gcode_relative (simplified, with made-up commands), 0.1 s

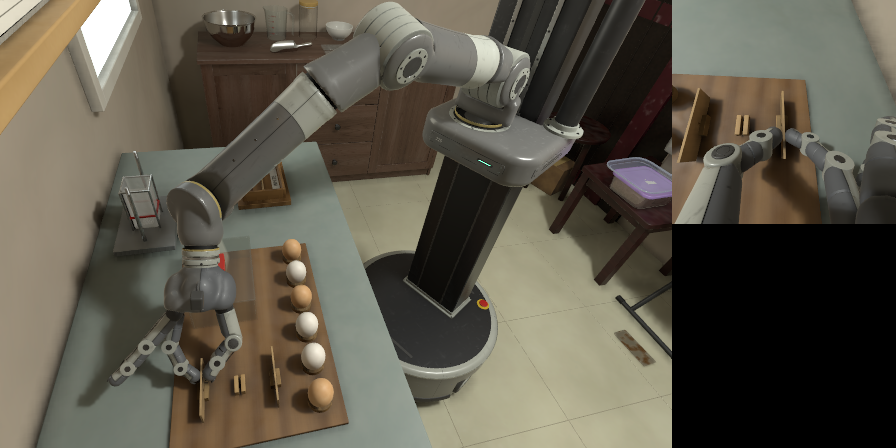R 854 21 42, 41 50 -76, 83 -56 8, 2, tips 0 -14 175, 30 120 161, 0 11 178, -30 120 161. Base. Camera 940 376 676, -54 -50 -67, -73 68 7

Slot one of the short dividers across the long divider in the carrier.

G91 G1 X0.0 Y0.0 Z0.0 A0.0 B0.0 C0.0 S0.2
M100 (middle) 0.0 -1.5 0.0
